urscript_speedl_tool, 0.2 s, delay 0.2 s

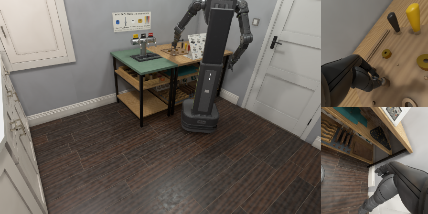R 877 794 2101, 18 98 -8, -6 10 99, 81, tips 13 -10 103, 18 89 104, 3 90 105, -11 90 102, -24 88 86. L 227 693 2527, -1 100 0, 27 0 -96, 0, tips 13 -30 104, 14 -46 106, 5 -37 55, -8 -34 50, -18 -33 45. Base. Camera 1515, 3 55 84, 100 -5 0

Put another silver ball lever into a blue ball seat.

speedl(in_tool([0.000, 0.000, 0.000, 0.00, 0.00, 0.00]), a=5) # right
rq_move(0) # right
set_thumb([0.000, 0.000, 0.000]) # right
set_index([0.000, 0.000, 0.000]) # right
set_middle([0.000, 0.000, 0.000]) # right
set_ring([0.000, 0.000, 0.000]) # right
set_little([0.000, 0.000, 0.000]) # right
speedl(in_tool([0.001, -0.005, -0.047, 0.00, 0.00, 0.00]), a=5) # left
rq_move(255) # left
set_thumb([0.005, -0.004, 0.003]) # left
set_index([0.000, 0.000, 0.000]) # left
set_middle([0.000, 0.000, 0.000]) # left
set_ring([0.000, 0.000, 0.000]) # left
set_little([-0.007, -0.005, -0.004]) # left
set_base([0.000, 0.000, 0.00])
